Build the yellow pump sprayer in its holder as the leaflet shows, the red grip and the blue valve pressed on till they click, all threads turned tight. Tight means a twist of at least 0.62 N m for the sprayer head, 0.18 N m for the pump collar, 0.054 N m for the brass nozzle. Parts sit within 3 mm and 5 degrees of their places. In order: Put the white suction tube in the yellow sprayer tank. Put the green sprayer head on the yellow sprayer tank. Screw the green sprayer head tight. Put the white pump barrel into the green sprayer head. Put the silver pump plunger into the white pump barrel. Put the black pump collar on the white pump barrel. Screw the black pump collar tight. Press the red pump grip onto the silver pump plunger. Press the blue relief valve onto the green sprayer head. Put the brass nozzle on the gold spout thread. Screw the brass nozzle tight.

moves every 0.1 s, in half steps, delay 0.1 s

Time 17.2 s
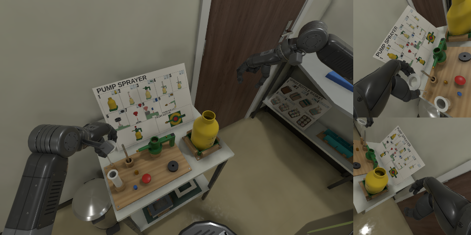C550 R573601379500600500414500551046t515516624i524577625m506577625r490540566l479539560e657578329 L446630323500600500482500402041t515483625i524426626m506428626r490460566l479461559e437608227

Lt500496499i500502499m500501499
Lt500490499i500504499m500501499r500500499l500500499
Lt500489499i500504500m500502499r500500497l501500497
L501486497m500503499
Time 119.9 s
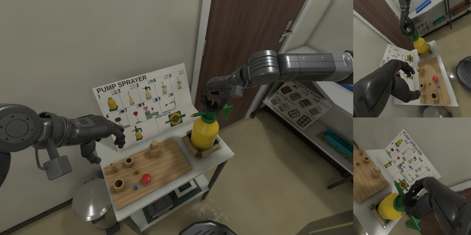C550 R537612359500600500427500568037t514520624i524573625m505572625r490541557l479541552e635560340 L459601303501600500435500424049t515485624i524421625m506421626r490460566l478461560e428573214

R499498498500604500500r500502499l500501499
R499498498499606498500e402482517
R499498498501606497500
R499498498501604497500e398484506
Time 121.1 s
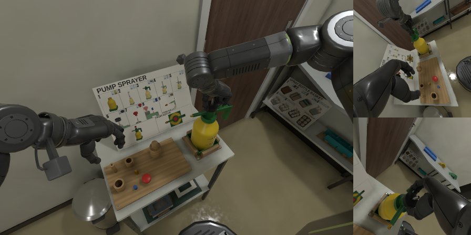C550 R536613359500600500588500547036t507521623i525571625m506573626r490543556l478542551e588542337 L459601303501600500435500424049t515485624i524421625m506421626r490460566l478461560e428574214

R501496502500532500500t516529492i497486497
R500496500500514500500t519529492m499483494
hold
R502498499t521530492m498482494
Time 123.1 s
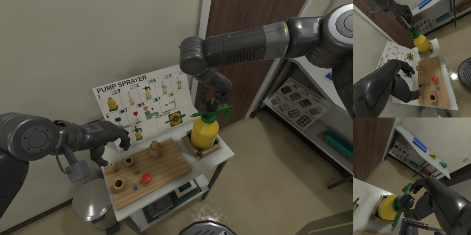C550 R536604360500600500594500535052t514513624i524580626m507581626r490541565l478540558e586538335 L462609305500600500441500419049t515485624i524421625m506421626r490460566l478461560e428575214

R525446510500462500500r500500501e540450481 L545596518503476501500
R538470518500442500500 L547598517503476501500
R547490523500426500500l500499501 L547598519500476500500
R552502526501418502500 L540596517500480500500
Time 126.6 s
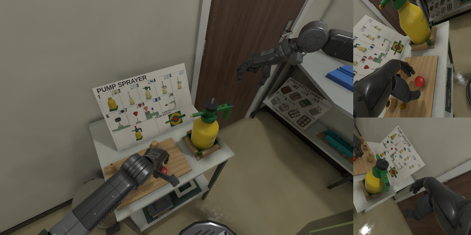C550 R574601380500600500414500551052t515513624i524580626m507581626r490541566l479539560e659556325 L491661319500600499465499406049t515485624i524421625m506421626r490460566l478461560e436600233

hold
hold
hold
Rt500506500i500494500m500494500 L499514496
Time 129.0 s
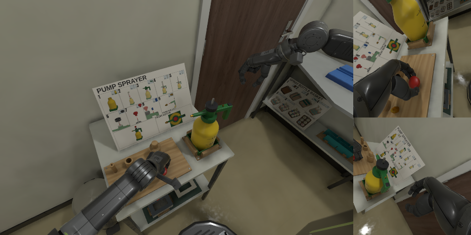C550 R574601380500600500414500551026t515526625i524567625m506567625r490540567l479539560e659555325 L492669319500600500465500406029t515475624i524432625m506432625r490460564l479461558e437603234

L499440498r500500497
L502416499m500514495r500500497l500500498
L507398506r500500497l500500498
L513394512500498500500
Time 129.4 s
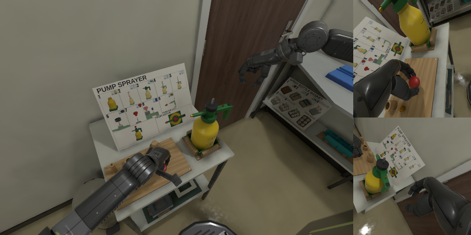C550 R574601380500600500414500551026t515526625i524567625m506567625r490540567l479539560e659555325 L492658319500600500465500406028t515475624i524432625m506432625r490460561l479461555e436599234

L520396518r500499497l500499498e498452535
L523398521498496501500
L525400523498496501500
L526398525500496500500r500499499l500499499
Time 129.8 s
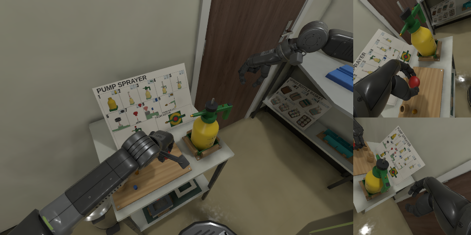C550 R574601380500600500414500551026t515526625i524567625m506567625r490540567l479539560e659556325 L496634324500600500467500405028t515475624i524432625m506432625r490460558l478460552e436587243

L525398523500496500500
L525396523500496500500
L526398525500496500500r500499499l500499499e522444547
L529400528500496500500e526440548
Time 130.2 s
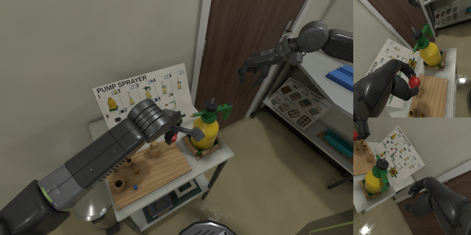C550 R574601380500600500414500551026t515526625i524567625m506567625r490540567l479539560e659556325 L501613329500600500470500405028t515475624i524432625m506432625r490459557l478459552e439577252

L537410531500496500500
L546424539r499499499
L555444546502498499500
L563464549502498499500
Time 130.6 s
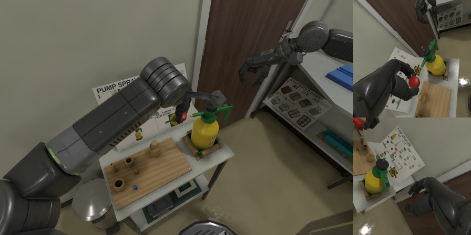C550 R574601380500600500414500551026t515526625i524567625m506567625r490540567l479539560e659555325 L510596337500600500472500404028t515475624i524432625m506432625r490458556l478458551e448567264

L565482551
L565496551
L568502552e566486552
L567504550
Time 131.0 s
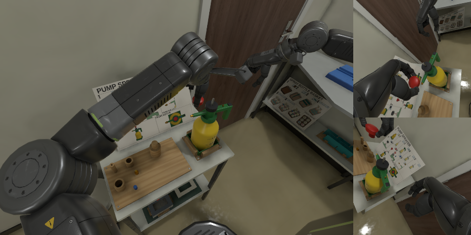C550 R574601380500600500414500551026t515526625i524567625m506567625r490540567l479539560e659556325 L524593349500600499473499404028t515475624i524432625m506432625r490457556l478458551e461565276

L561504544
L547502534
L528500519
L511500507
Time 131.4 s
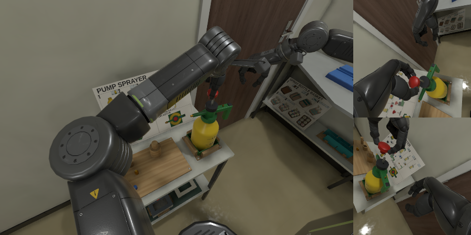C550 R574601380500600500414500551026t515526625i524567625m506567625r490540567l479539560e659556325 L535594358500600500473500404028t515475624i524432625m506432625r490457556l478458551e472564283

hold
hold
hold
hold
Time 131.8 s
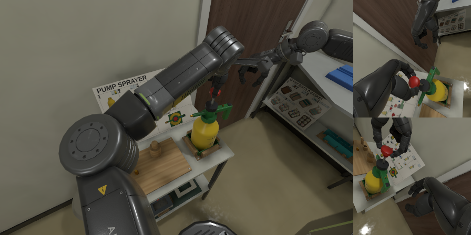C550 R573601380500600500414500550026t515526625i524567625m506567625r490540567l479539560e659556325 L536594358500600500473500404028t515475624i524432625m506432625r490457556l478458551e472564283

hold
hold
hold
L498496494
hold
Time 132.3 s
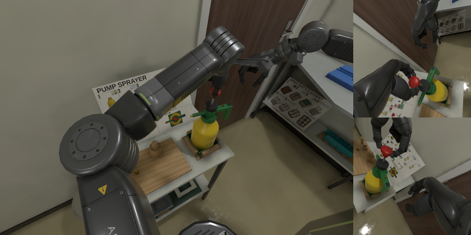C550 R574601380500600500414500551026t515526625i524567625m506567625r490540567l479539560e659556325 L536595358500600500473500404028t515475624i524432625m506432625r490457556l478458551e472564283

hold
hold
L502504499
L502510499499500498500
L502514499
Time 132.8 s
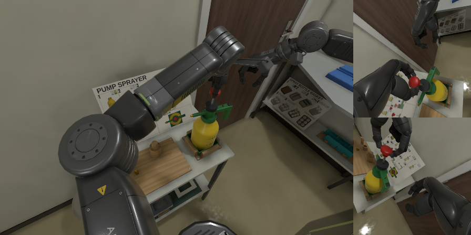C550 R574601380500600500414500551026t515526625i524567625m506567625r490540567l479539560e659556325 L536595358500600500473500404028t515475624i524432625m506432625r490457556l478458551e472565283

L499512498
L499508496
L499506496
L499504496
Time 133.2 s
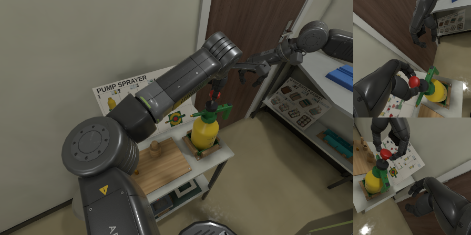C550 R574601380500600500414500551026t515526625i524567625m506567625r490540567l479539560e659556325 L537598359501600500473500404028t515475624i524432625m506432625r490457556l478458551e472566283

hold
hold
hold
Lt504462484i497520493m500518492
L499498498t505460483i497521493m499519492
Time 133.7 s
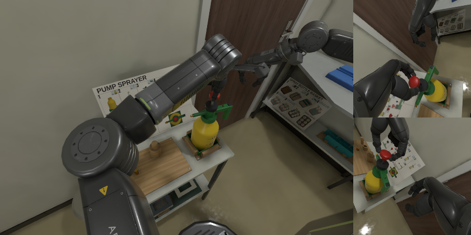C550 R574601380500600500414500551026t515526625i524567625m506567625r490540567l479539560e659556325 L537599358501600500473500404028t515475624i524432625m506432625r490457556l478458551e472566283

L499504498m499520492
L499508496t505460482
L499512496
L499512496
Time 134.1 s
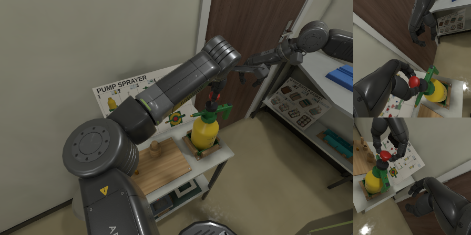C550 R574601380500600500414500551026t515526625i524567625m506567625r490540567l479539560e659556325 L537600359501600500473500404027t515475624i523432625m506432625r490457556l478458551e472567283

L499516496
L499522496
L499526496
L497530497
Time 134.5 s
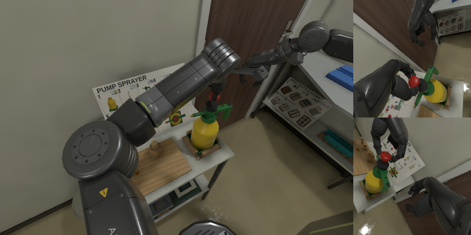C550 R574601379500600500414500551026t515526625i524567625m506567625r490540567l479539560e659556325 L537600359501600501473501404027t515474624i523432625m506432625r490457556l478458551e471568283

L497530499
L497528499
L497520499
L497514497
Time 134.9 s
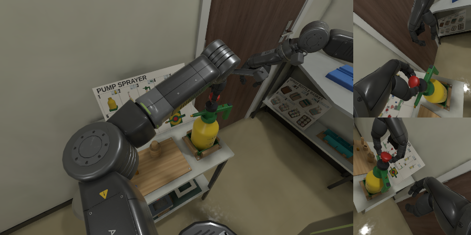C550 R574601379500600500414500551026t515526625i524567625m506567625r490540567l479539560e659556325 L537601358501600501473502404027t515474624i523432625m506432625r490457556l478458551e471568283

L497506499
L497502497
L499500496
hold
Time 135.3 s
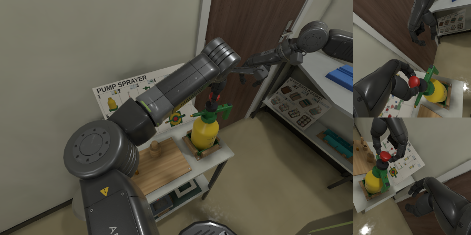C550 R574601380500600500414500551026t515526625i524567625m506567625r490540567l479539560e659556325 L537600359501600500473500404027t515474624i523432625m506432625r490457556l478458551e472568283

hold
Lt502479494i499511497m500511496
Lt500500499i500501500m500501500
Lt500501500i500499500m500499500
Lt500501500i500498500m500498500
Li500497500m500498500
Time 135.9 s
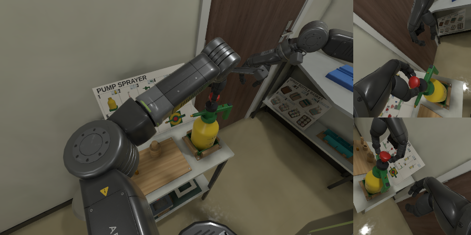C550 R574601380500600500414500551026t515526625i524567625m506567625r490540567l479539560e659556325 L537600359501600500473500404031t515477624i524431625m506431625r490457556l478458551e472568283

Lt500501500i500497500m500497500
Lt500508500i500492500m500492500r500500503l501501503
Li500492500m500491500r500501503l500501503
Li500495500m500495500r500502507l501502506
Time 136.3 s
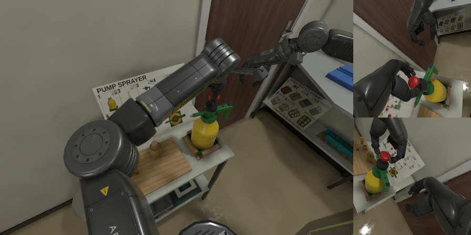C550 R574601380500600500414500551026t515526625i524567625m506567625r490540567l479539560e659556325 L537601359501600500473500404038t515480624i524426625m506427626r490458556l478458551e472568283

Lt500502500i500499500r500501504l500501503
L499486496l500500503
L499466496r500500502l500500502
R490494489 L488454491t500499500e496470495
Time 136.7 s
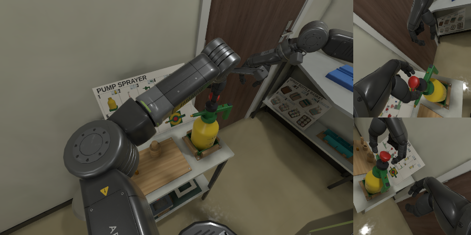C550 R574601380500600500414500551026t515526625i524567625m506567625r490540567l479539560e659556325 L536599358501600500473500404049t515486624i524422625m506421626r490459562l478460557e472567283

R476486475 L469454479500498500500r500500502
R454476457 L440466464500494500500r500500502l501500501
R433468439 L416488450500494500500
R420462432 L403500444500494500500
